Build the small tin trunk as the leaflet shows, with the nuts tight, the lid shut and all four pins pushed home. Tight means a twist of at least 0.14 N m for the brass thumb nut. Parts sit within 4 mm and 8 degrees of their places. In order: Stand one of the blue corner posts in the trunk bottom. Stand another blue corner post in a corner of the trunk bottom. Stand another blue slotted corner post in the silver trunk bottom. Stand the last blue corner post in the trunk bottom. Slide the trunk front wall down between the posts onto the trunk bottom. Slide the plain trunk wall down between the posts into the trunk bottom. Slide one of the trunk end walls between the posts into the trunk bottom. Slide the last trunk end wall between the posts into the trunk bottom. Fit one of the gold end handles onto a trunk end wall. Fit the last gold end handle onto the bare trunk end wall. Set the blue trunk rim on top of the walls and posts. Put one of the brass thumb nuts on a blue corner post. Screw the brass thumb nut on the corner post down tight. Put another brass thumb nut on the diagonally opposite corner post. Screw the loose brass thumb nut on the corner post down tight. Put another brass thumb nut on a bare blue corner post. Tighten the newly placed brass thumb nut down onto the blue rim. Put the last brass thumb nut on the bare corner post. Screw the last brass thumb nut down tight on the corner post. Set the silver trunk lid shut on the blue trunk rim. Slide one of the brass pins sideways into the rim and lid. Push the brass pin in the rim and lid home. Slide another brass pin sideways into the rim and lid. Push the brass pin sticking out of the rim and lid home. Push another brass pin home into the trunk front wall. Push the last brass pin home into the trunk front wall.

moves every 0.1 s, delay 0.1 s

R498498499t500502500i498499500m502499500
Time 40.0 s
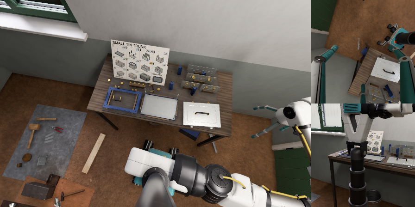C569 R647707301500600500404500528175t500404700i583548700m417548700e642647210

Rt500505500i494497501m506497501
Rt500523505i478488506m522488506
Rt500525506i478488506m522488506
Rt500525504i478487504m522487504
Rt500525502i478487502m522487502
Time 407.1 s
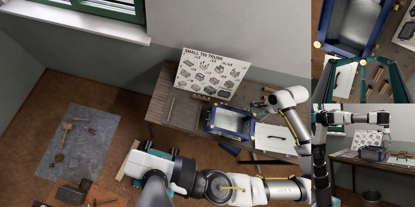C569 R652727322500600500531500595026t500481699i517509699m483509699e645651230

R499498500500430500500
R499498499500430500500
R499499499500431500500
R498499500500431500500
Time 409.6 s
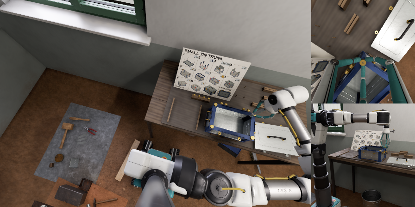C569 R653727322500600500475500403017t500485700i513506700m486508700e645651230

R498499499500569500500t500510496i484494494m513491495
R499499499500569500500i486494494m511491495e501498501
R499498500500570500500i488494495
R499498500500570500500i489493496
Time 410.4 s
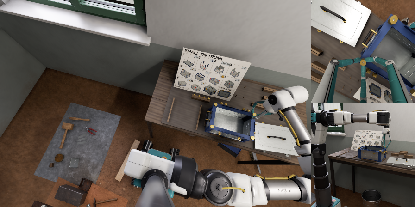C569 R652728322500600500405500532015t500486699i512507699m488508699e645651230

R499498499500570500500e501498500
R499498499500570500500
R499498499500569500500t500510497i486492494m511489495
R499498499500569500500t500511496i484491493m512488494
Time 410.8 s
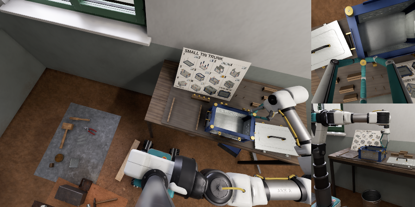C569 R652728322500600500460500592015t500486699i512507699m488508699e645650230

R499498499500570500500t500510496i485492494m511489495
R499498499500570500500t500511496i484491493m512488494
R499498499500570500500t500513496i483490493m514488494
R499498499500569500500e501498501
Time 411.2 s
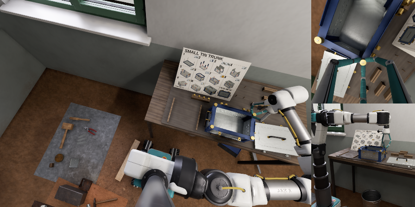C569 R652728322500600500541500591015t500486699i512507699m488508699e645651230

R499498499500569500500
R498497499500570500500
R498498499500570500500t500511496i486492494m511489495
R498498499500570500500t500509497i488494496m508491496
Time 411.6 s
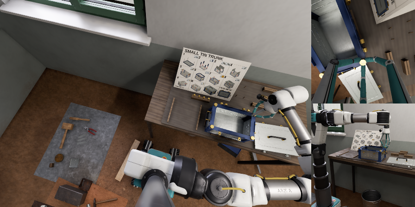C569 R653728322500600500595500531015t500486699i512506699m488507699e645651230

R498498499500569500500t500510497i487493495m509490496
R498497499500569500500i488493496m509491496
R498498499500569500500t500509497e501498501
R498498499500566499500
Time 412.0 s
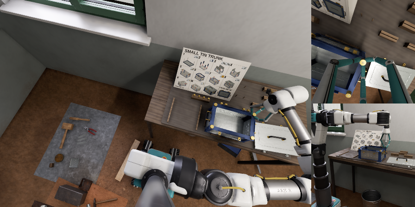C569 R652728322500600500587500450015t500486699i512507699m488507699e645651230

R498497499500547499500
hold
hold
hold
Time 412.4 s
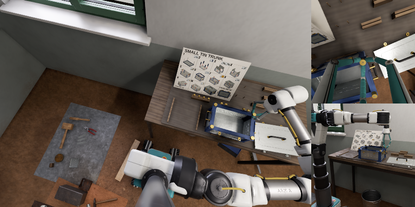C569 R652728322500600500542500409015t500485699i511507699m488507699e645651230

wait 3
R498497500
R497496500
Ri489492495m509491496
hold
Rt500511496i487491494m510490495
Rt500512496i485490493m512489494
Rt500510497i488492495m510491496
R498497499500499500500t500503499i496497499m503497499
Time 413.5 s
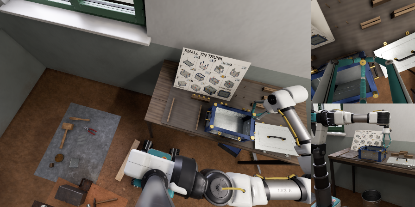C569 R652727322500600500542500409015t500486699i512506699m488507699e644651230

R498496499501494500500t500499500i501500500m499500500
R498497499500476500500t500498500i501501500m499501500
R498497499500456500500t500498500i502501500m498501500
R498499499500440500500t500497500m498501500
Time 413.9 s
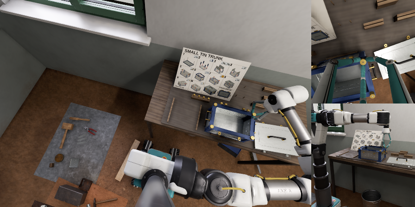C569 R652727322500600500555500417019t500484699i514508700m486508699e645651230

R499499500500434500500i502500499
R499499499500431500500t500499500e501498501
R499499499500431500500i502501500
R499499499500430500500m499501500
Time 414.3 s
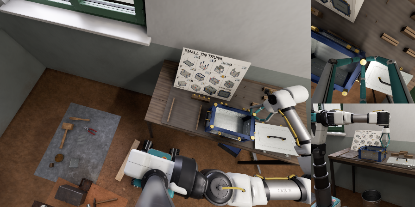C569 R652727322500600500598500480024t500481699i516509699m484509699e645651230

R499499499500431500500t500499500i501501500
R499499499500430500500
R499498499500430500500
R498498499500430500500
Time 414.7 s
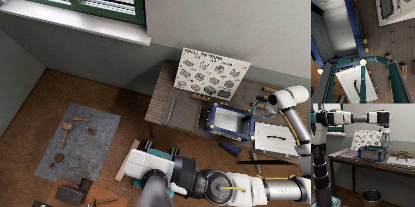C569 R652727322500600500580500560026t500480699i517509699m483510700e645651230

R498498499500431499500e501498500
R498499499500431499500
R499498500500431500500
R499498500500430500500
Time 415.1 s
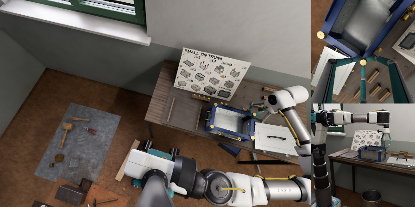C569 R652727322500600500510500600026t500480699i517510699m483510700e645650230

R499499499500430500500
R498499499500430500500
R498498499500431499500
R498498500500431499500e501498502
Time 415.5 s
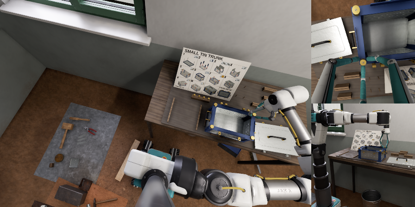C569 R652727322500600500432500574026t500480699i517510699m483510700e645651230

R498499500500430499500
R499498499500430500500
R499498499500430500500
R499498499500431500500
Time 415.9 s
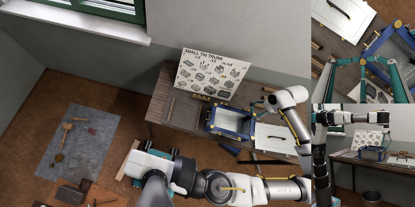C569 R652727322500600500400500499026t500480699i517510699m483510700e645650230

R498499499500431500500
R498499499500430500500e501498500
R498499499500430500500
R499498500500430500500
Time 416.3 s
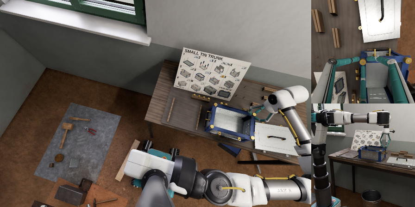C569 R652727322500600500434500425026t500480699i517510699m483510700e645651230

R499498500500434500500
R499498499500454500500
R498498499501476500500
hold
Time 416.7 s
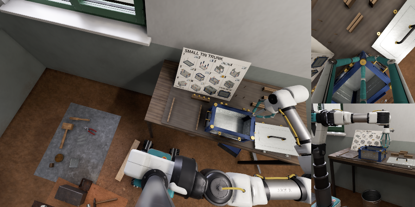C569 R652727322500600500497500400026t500480699i517510699m483510700e645651230

hold
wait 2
R499499499
R499500499
R500500499
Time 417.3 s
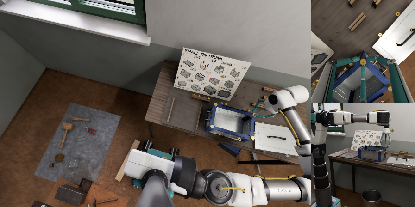C569 R652727322500600500500500400026t500480699i517510699m483510700e645651230

R500500499
hold
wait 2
R499499499500502499500t500504500i496498500m504497500
R499499499500507499500t500510500i491495500
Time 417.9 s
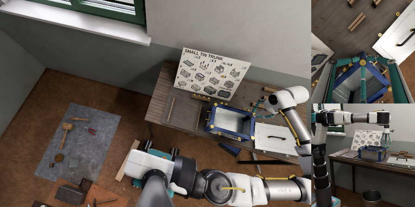C569 R653727322500600500500500400026t500480699i517510699m483510700e645651230

R499499500500525500500t500505500i496498500m504497500
R498498500500544500500t500499500i496498500m501500500
R498499499500560500500t500504498i495498498m506496498
R498498499500566500500t500509497i488494495m511492495e501498501
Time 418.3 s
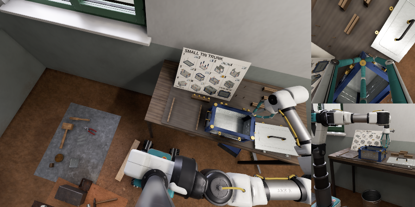C569 R653727322500600500475500403018t500485700i513507700m486509700e645651230

R499498500500569500500t500511497i487493495m513491495
R499498500500569500500m512491495
R499498500500570500500
R499498500500570500500t500510496i486492494m512488494
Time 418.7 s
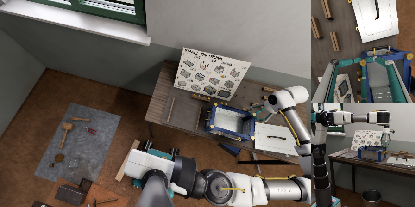C569 R653728322500600500413500451015t500487699i511507699m489510699e645651230

R499498500500570500500t500512496i484490493m514487494
R499498500500570500500t500513496i482489493m516486493
R499498500500570499500i482489492e501497500
R500498500500570499500i482490492m515486493
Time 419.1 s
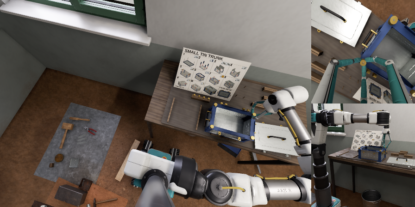C569 R653728322500600500405500532015t500487699i511506699m489510699e645651230

R500498500500569499500m514486493
R500498499500569500500
R500498499500570500500
R500498499501570500500
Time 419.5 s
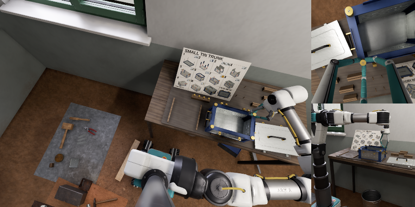C569 R653728322500600500460500592014t500486699i512506699m489509699e645651230

R500498499500570500500
R499498499500570500500
R499498499500570500500e501498501
R499498499500570499500
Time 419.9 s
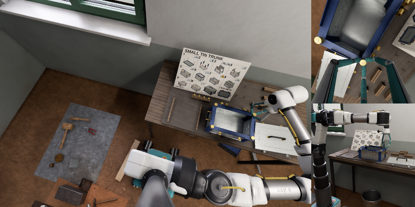C569 R653728322500600500541500591014t500486699i511506699m489509699e645651230

R499498498500570499500t500513496i484492494m512487495
R499498498500570500500t500510497i487494495m508489496
R499498498500570500500t500511496i486493494m510488495
R499498498500570500500t500513496i484492494m512487494
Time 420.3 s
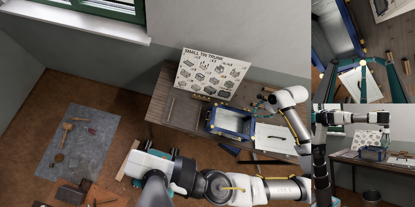C569 R653728322500600500595500530015t500486699i511506699m489509699e645651230

R498498498500570500500t500514495i482490493m514486493e501497499
R498498499500569500500
R498498499500569500500i483491493
R498498499500566500500
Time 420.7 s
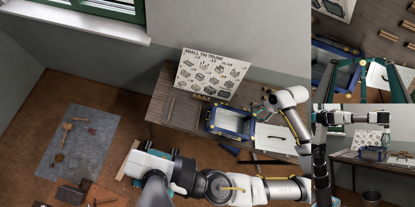C569 R653728322500600500586500449014t500486699i511506699m488509699e645650230

R497498499500547499500t500510497i488494496m509489496
Ri488493495m510489495
hold
R498498499500501500500t500512496i485492494m512488495
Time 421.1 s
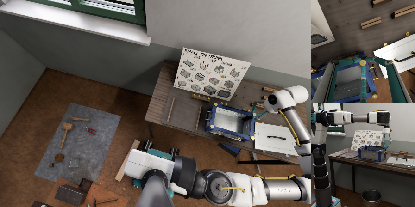C569 R653728322500600500541500409015t500486699i511506699m488509699e645651230

Rt500514495i483491493m513487494
Rt500511496i487493494m511490495
R498498500500498500500t500504499i496498499m504497499
R498497500500494500500t500499500i501500500m499500500
R498497500500476500500t500498500i501501500m499501500
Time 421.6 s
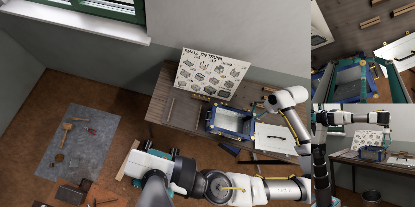C569 R653728322500600500541500409015t500486699i512506699m489509699e645651230

R498498499501456500500t500498500i501500500m498501500
R498498499501440500500t500498500i502500500m498501500
R498499499500433500500t500497500i502501500m497501500
R498499499500431500500t500498500m498501500
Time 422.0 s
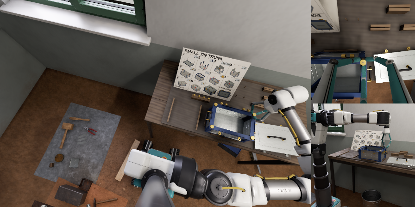C569 R652728322500600500575500434021t500483699i514507700m486510700e645651230

R499499500500430500500i502502500m499500500e501498501
R499498499500431500500m499499500
R499498499500431500500
R498499499500430500500t500499500
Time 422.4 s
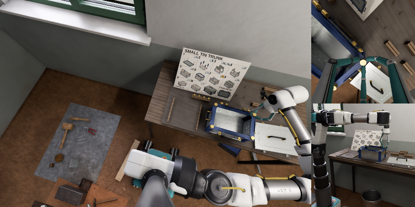C569 R653727322500600500599500511025t500481699i516509700m484511700e645651230

R498499499500430500500
R499498499500430499500
R499498499500431499500e501498501
R499498500500430500500
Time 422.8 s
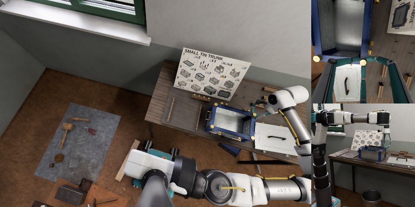C569 R652727322500600500558500581026t500480699i517510700m484510700e645651230

R498499500500430500500
R498499499500430500500
R499499499500431500500
R499498499500431500500
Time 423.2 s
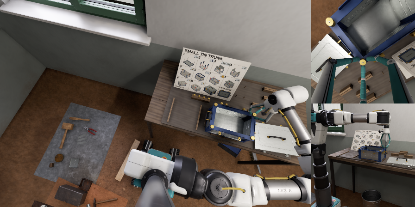C569 R652728322500600500478500598026t500480699i516510700m484510700e645651230

R499498499500430500500
R498499499500430500500e501498501
R498498499500430499500
R499498500500431499500
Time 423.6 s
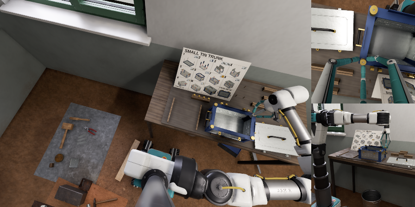C569 R653727322500600500413500549026t500480699i517510700m484510700e645651230

R499498500500430500500
R499499499500430500500
R498499499500430500500
R498499499500431500500
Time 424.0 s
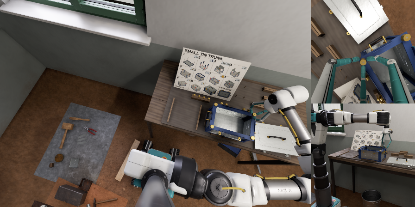C569 R653727322500600500405500468026t500480699i517510700m484510700e645651230

R498498499500431500500e501497500
R499498500500430500500
R499498500501434500500
R498499499501453500500
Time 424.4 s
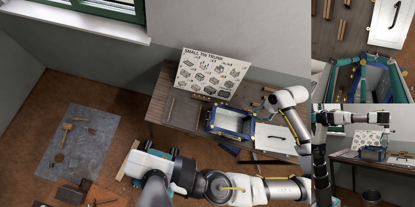C569 R653727322500600500460500408026t500480699i517510700m484510700e645650230

hold
hold
hold
hold
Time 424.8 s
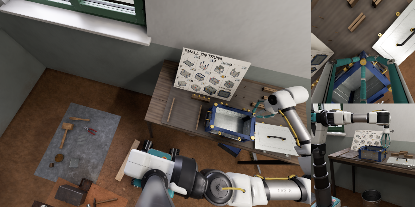C569 R652728322500600500500500400026t500480699i517510700m484510700e645651230

hold
R499498499500502500500t500502500i497498500m503498500
R499498499500506500500t500508500i495497500m504497500
R499498499500524500500t500510500i495497500m505497500
R499499499500544500500t500505500i499499500m505497500
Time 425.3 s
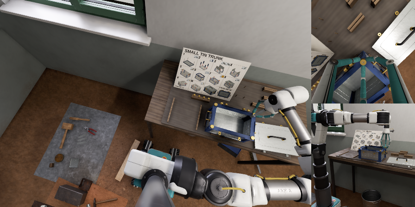C569 R653727322500600500495500400018t500485700i514508700m487508700e645651230

R499499499500560500500t500502499i495498498m503497499
R499499499499567500500t500507497i488495496m509493496
R499499499499569500500t500510496i484493494m512491494
R498499500500569500500i486494495e501498501
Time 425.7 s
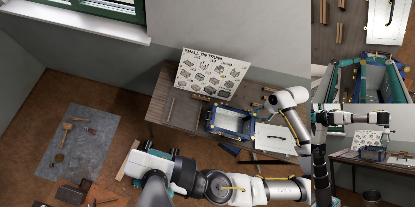C569 R653728322500600500432500426016t500486699i513507700m488508700e645651230

R498498499500569499500t500510496i486493494m513491494
R498498499500570499500t500509497i486494495m512491495
R498498500500570500500m511491495
R499498500500570500500t500510497m512490495
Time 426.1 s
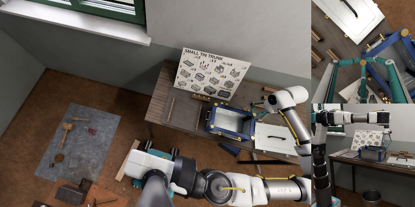C569 R653728322500600500400500501015t500487699i513507699m488508699e645651230

R499498500500570500500
R499498500500570500500e501498501
R499498500500570500500
R499498499501569500500
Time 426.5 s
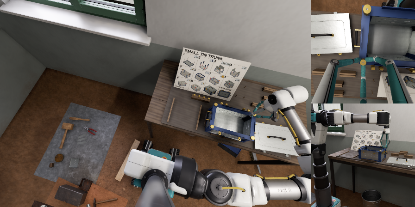C569 R653728322500600500434500575015t500486699i513507699m488507699e645651230

R499498499500569500500
R499498499500570500500t500512496i483493494m513490494
R499498500500570500500t500510497i485494495m512490495
R499498499500570499500i486495495m511491495
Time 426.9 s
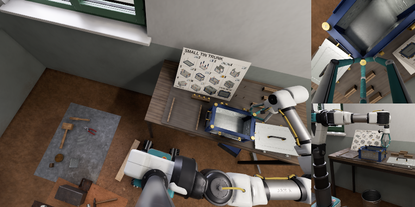C569 R653728322500600500511500599015t500486699i513507700m488507699e645651230

R499498499500570499500m512490495e501497500
R499498499500570500500m511491495
R499498499500570500500t500511496i485494494m513490494
R499498499500569500500t500510496i487495495m511491495
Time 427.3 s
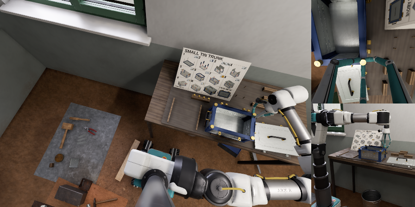C569 R653728322500600500581500558015t500486699i512507699m488507699e645650230

R498498499500569500500t500510497
R498498499500569500500
R498498499501570500500i487494496
R499498499500570499500
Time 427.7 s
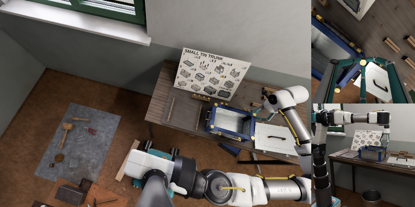C569 R653728322500600500598500479015t500486699i512507699m488507699e645651230

R498498499500570499500e501498501
R498498499500566500500
R498498499500547500500
hold
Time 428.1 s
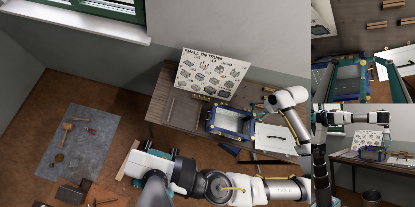C569 R653728322500600500552500414015t500486699i512507700m488507699e645651230

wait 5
R497497499
hold
hold
Rt500511496i484494494m513489494
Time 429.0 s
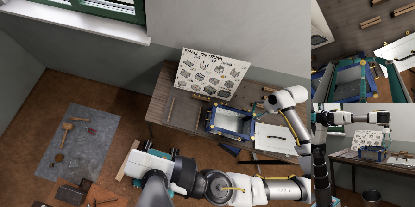C569 R652728322500600500541500409015t500486699i513507700m488507699e645651230

Rt500513496i483493494m515488494
Rt500514495i481492493m516487493
Rt500510497i486494495m512491495
R498497500501499500500t500503499i495498498m504497498
R498497500501494500500t500499500i501500500m499500500
R498497500500476500500t500499500i501500500m499501500
R498498499500456500500t500498500i501501500m498500500
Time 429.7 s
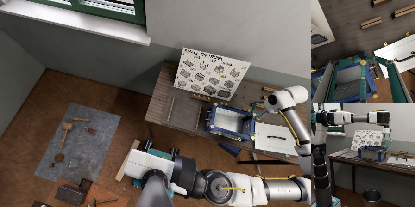C569 R652727322500600500545500411018t500485699i514508700m487508700e644651230

R498498499500440500500t500498500i502501500m498501500
R499499499500433500500t500497500i503501500m497501500
R499499499500431500500i503501500
R499499500500431500500t500498500i501501500m499501500e501498501
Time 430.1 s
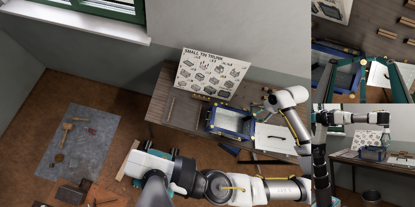C569 R652727322500600500592500460024t500482699i517509700m484509700e645651230

R498499500500431500500
R498498500500430500500
R498498499500430500500
R499498499500430500500
